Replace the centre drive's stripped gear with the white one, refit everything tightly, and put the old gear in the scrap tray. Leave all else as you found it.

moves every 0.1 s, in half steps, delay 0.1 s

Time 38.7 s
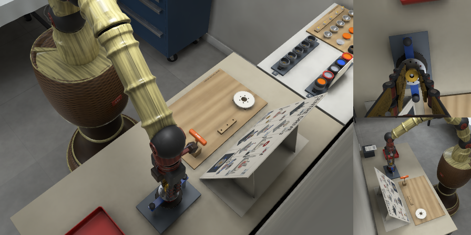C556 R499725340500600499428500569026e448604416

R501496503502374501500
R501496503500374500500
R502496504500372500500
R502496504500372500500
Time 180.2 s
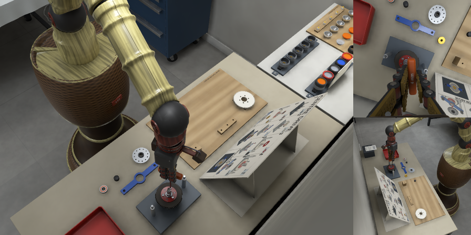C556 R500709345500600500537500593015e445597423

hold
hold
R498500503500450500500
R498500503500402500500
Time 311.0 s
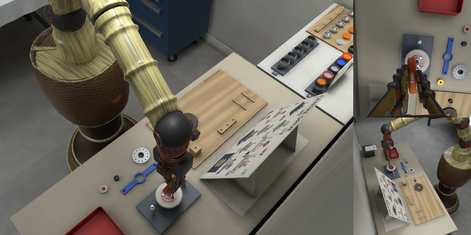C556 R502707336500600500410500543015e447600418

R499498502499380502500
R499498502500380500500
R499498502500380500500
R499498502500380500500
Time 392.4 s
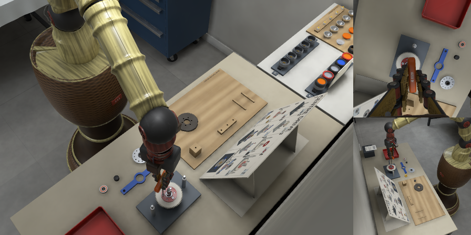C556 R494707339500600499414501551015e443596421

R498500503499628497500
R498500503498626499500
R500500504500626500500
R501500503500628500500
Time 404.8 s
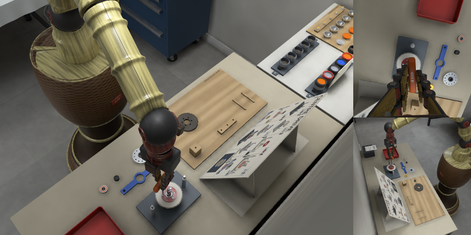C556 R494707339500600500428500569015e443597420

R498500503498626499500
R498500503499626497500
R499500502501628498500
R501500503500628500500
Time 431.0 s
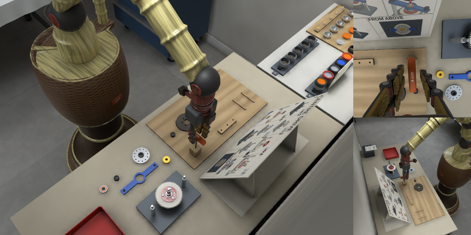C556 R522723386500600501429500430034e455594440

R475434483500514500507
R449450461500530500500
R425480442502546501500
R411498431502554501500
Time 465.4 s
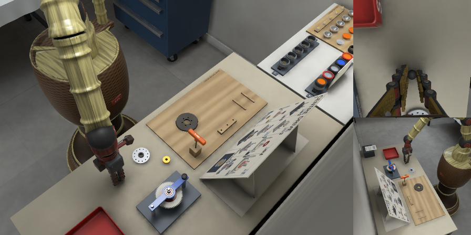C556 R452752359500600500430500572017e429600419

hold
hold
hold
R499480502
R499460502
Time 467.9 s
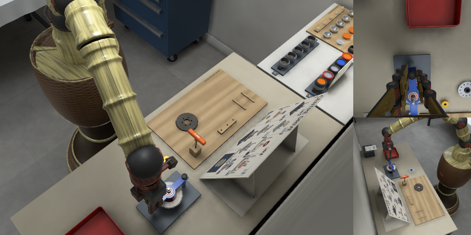C556 R486725327500600500429500571017e443607409

hold
R500498504
R500502504
R500506504
R499510502
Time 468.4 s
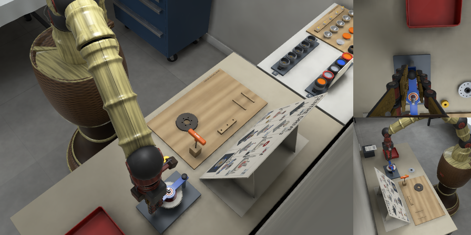C556 R486725327500600500429500571017e443608409

R499510502
R498508503
R500508504
R500508504
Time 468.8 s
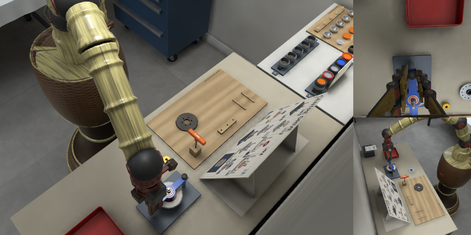C556 R486728327500600500429500571017e443609408

R501510503
R501512503
hold
hold
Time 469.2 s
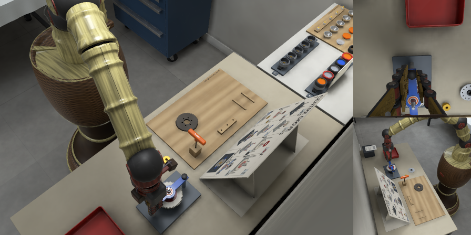C556 R486728327500600500429500571017e443610408

R501500503
R501494503
R501492503
hold
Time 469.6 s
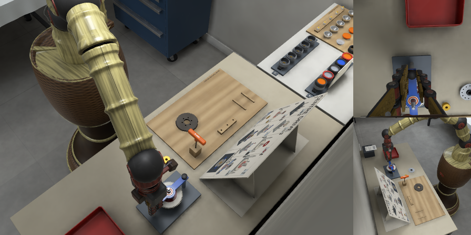C556 R486728327500600501429499571017e443609408

hold
R501492503498498499513
hold
hold
hold
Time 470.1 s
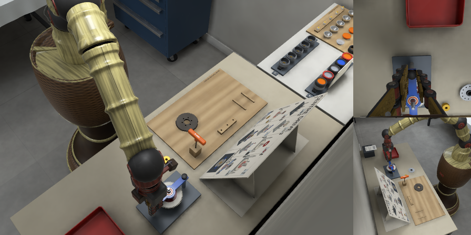C556 R486728327500600500429499570017e443609408

hold
hold
hold
R498498503
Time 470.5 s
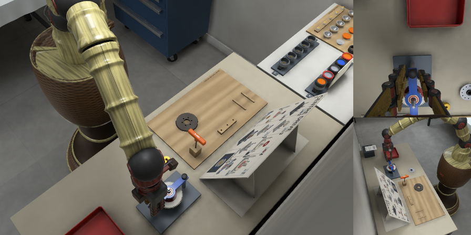C556 R486728327500600500429500570030e443609409

R498488503
R498472503
R496458518500492500540
R488454547500478500540
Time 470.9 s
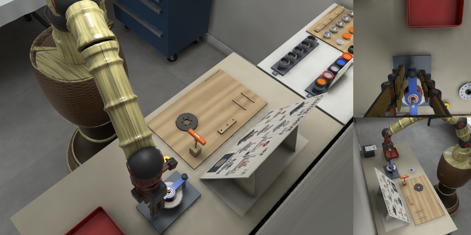C556 R486725327500600500429500570030e442606410

R479464576500462500540
R473482598500450500540
R471500609502444501540
R470506610502442501540
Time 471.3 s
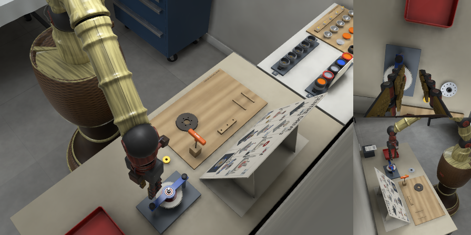C556 R482720343500600499412501547036e438595423

R471508609502440501538
R470506610502440501500
R470512606502444501500
R473524598502448501500
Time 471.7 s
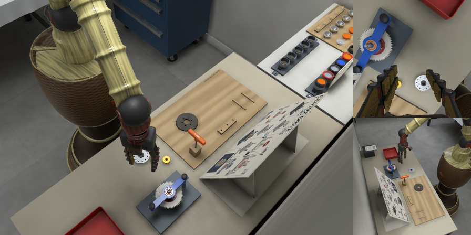C556 R477722362500600500401500512066e434589433

R478540582502458501500
R482552560502470501500
R488560539502480501500
R493566524500488500500
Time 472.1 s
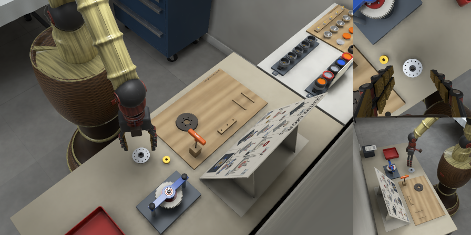C556 R472730379500600499402500481078e432586440

R494566513500494500500
R496562507
R499550502
R498536503
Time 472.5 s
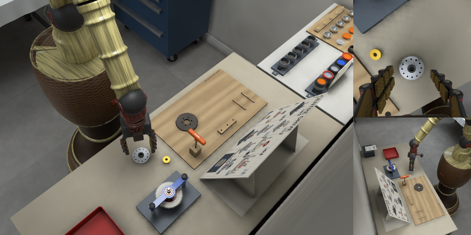C556 R472744382499600500403499475078e436592435

R499518502
hold
R499498502
hold
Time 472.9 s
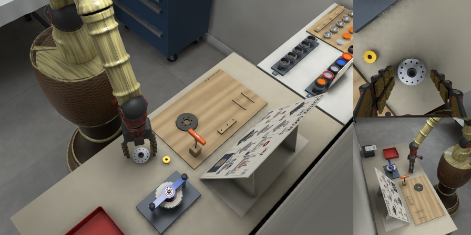C556 R472749382499600500403499475078e438595432

hold
R499504502
R499512502
R499516502501498498500
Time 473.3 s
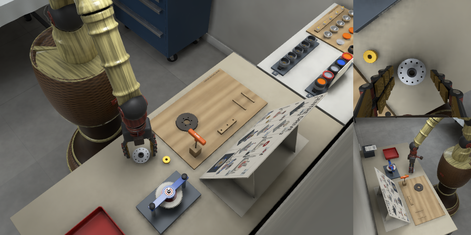C556 R472750383499600500403499475078e438595432

R500512500
R497506501
hold
hold
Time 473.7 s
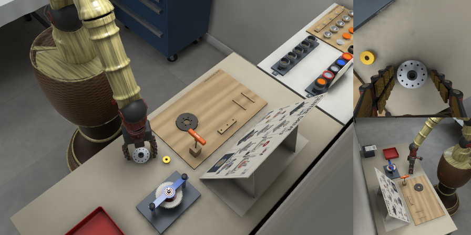C556 R472753382500600500403500475078e439597431

R501496503500500500460
R501498503500500500460
R499498502500500500460
hold
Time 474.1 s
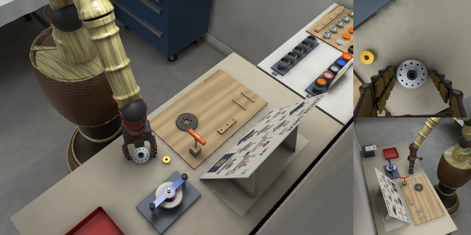C556 R472753383500600500403500475078e439597431

R497496501500500500460
R499496502498500499460
R499496502498500499460
R499496502500500500490
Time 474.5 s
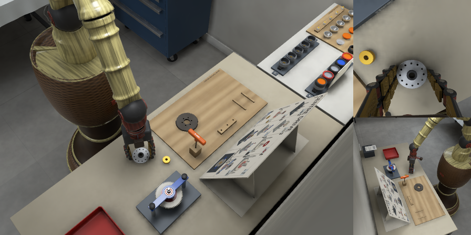C556 R471753382500600500403500475064e439597431

R500496500500500500490
R500496500500500500490
hold
hold
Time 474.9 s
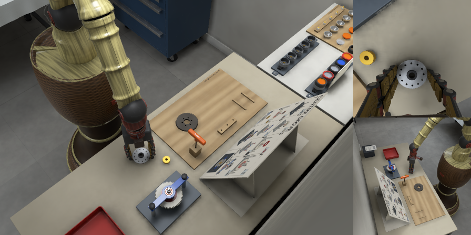C556 R472753382500600500403500475064e439597431

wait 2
R499480502
R499460502
R500432500500502500500
R500416500
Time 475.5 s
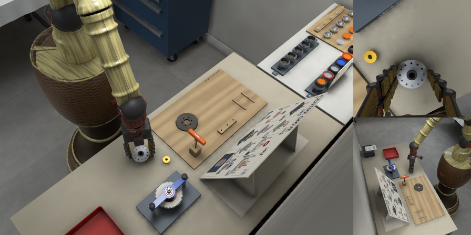C556 R472748382500600500403500475063e438595432

R506406490500508500500
R513408480500516500500
R528416458502530501500
R538428441502542501500
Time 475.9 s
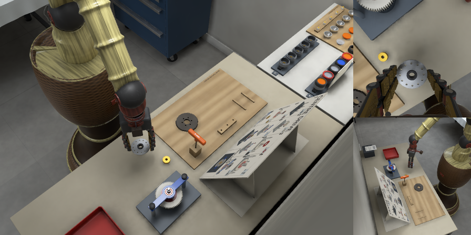C556 R473730380501600500402501483063e433587440

R551448421500554500500
R557464411500562500500
R560476406500566500500
R560480406498568499500
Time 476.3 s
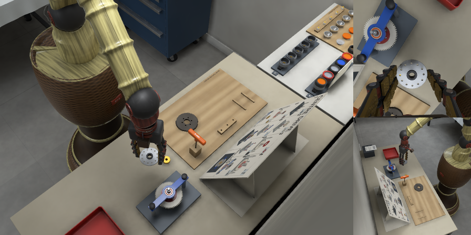C556 R486720360499600501404499528063e439591431

R556482412496564500500
R551484421497558498500
R541494436497548498500
R529506452498536499500
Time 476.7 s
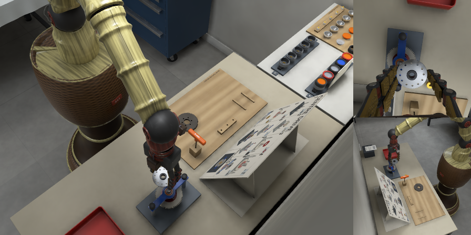C556 R495718345500600501421499561063e444597422

R517514475498520499500
R508516491498508499500
hold
R500502504
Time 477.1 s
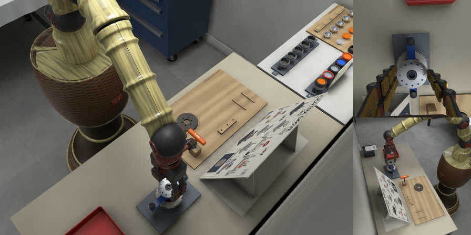C556 R499721339500600501430499571063e447603417

hold
hold
R499496502
hold
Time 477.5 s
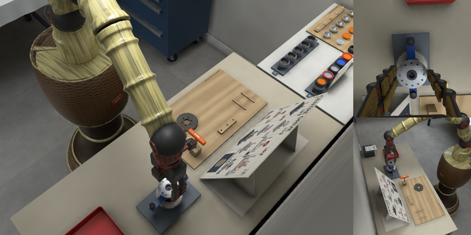C556 R499722340500600500430500571063e448603417

hold
R500498504
R501502506498498499500
R500506504
R500506504
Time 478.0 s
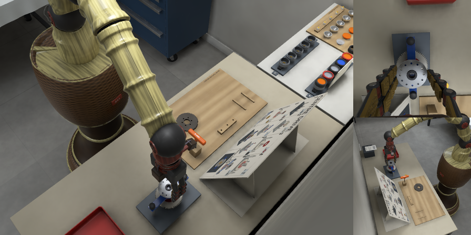C556 R499722340500600500429500571063e448603417

R499508502
R499508502
R499508502
R500508504
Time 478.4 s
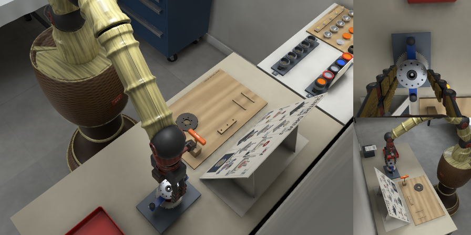C556 R499725340500600500429500571063e448605416

R500508504
R500508504
R498508503
R499510502
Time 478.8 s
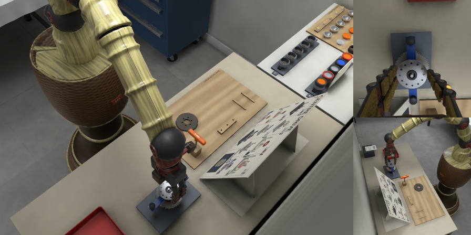C556 R499727340500600500429500571063e448605416

R499508502
hold
hold
R500500504500500500513
hold
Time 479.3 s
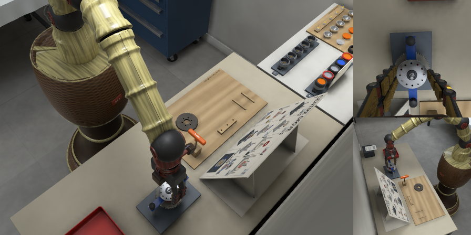C556 R499729340500600500429500571064e449606415

hold
hold
hold
hold
R499494502
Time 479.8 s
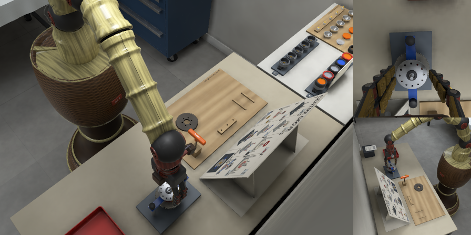C556 R499730340500600500429500571076e449607415

hold
R499494502
R499484502
R499468502
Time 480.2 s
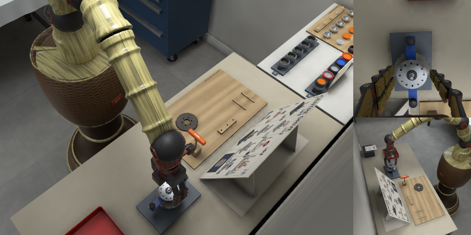C556 R499729340500600500429500571077e449606415

R499446506500492500500
R497430512500480500464
R494446525500450500500
R491476537499422502500
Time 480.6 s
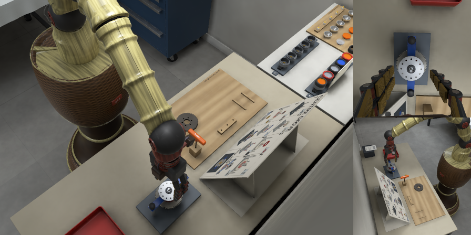C556 R498718341501600500423501563077e447602418

R489504545501404503500
R492510544501400503500
R490512543502400501500
R489512545502400501500
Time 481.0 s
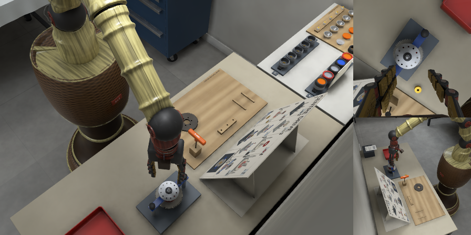C556 R497720350500600500400500492061e445597424

R489510545500400500500
R489512545500400500500
R492512544500400500500
R492512544502400501500
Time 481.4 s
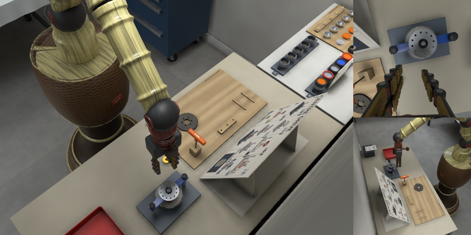C556 R495723359500600499430500429041e444594429

R494512544502400501500
R497512543500398500500
R501512545500398500500
R500514547502400501500
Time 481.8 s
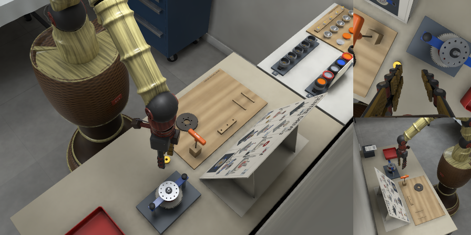C556 R494726366500600500485500401041e443593432

R503518544500400500500
R503530544500402500500
R502544534500418500500
R500556526500440500500
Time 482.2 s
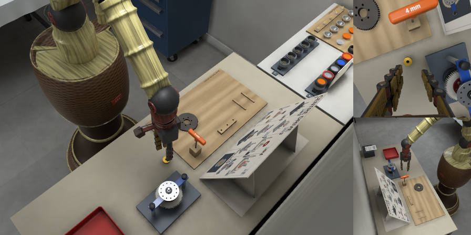C556 R495731375500600500552500414041e444592435

R501560514500466500500
R499558509500484500500
R498544503
R496528502
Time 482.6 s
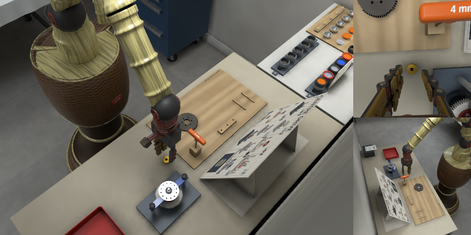C556 R496745378499600500570500428041e449599431

R497512501
hold
R499498502
hold
hold
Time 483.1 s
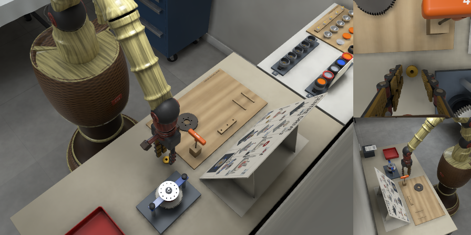C556 R495747378500600500569500428041e450600430

hold
R497508501
R499520502
R499526502
R499520502
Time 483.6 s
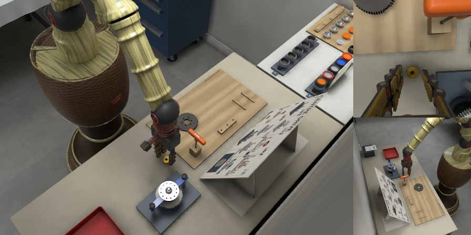C556 R495749378500600500569500428041e450601429

R497510501
hold
hold
R499496502500500500460
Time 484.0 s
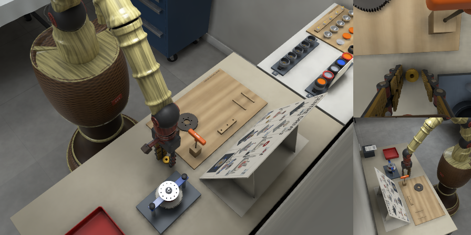C556 R495752378500600500569500428041e451603428

hold
hold
hold
hold
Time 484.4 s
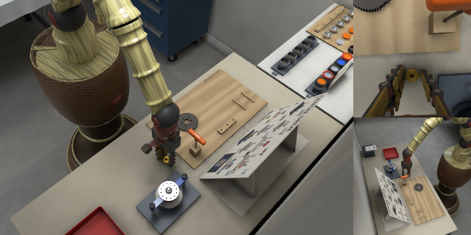C556 R496752378500600500569500428032e451603428

hold
hold
hold
hold
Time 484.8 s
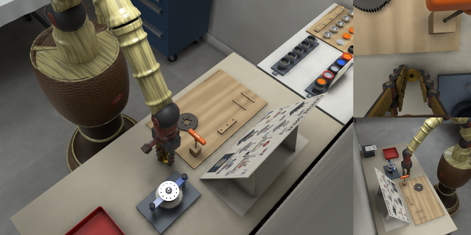C556 R495752378500600500569500428026e451603428

hold
hold
hold
R497480501
R497462501
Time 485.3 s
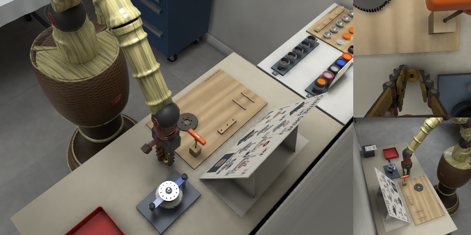C556 R495752378500600500569500428026e451602429

R500434500
R499418497500496500500
R502408485500486500500
R500414469502472501500
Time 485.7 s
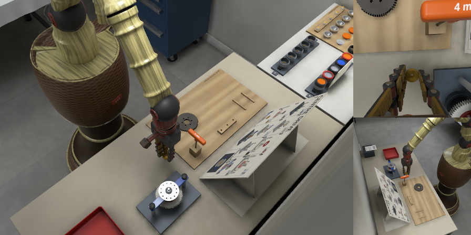C556 R496741377500600499570499429026e448597433

R505426442502450501500
R508440418502430501500
R509452402500418500500
R507458396498414499500
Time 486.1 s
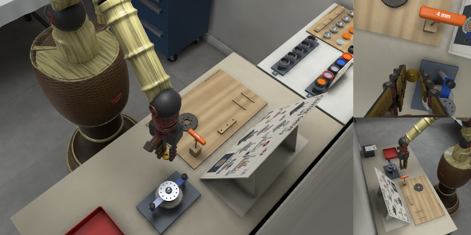C556 R497725364500600501592500462026e445595429

R505462404498418499500
R506468417498424499500
R506482433497438501500
R504496451497454501500
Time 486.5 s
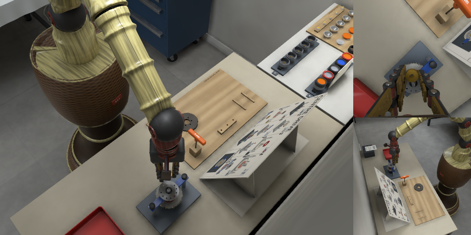C556 R498718345500600501599500517026e446600420

R502510473498474499500
R499512490498488499500
R499510502
hold
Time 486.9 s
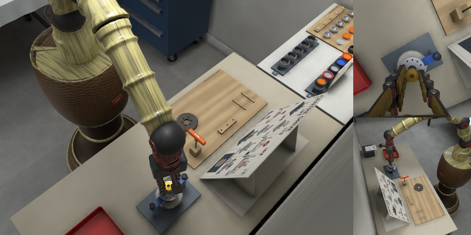C556 R498721339500600500594500533026e447603417

hold
hold
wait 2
R500500504
R500504504
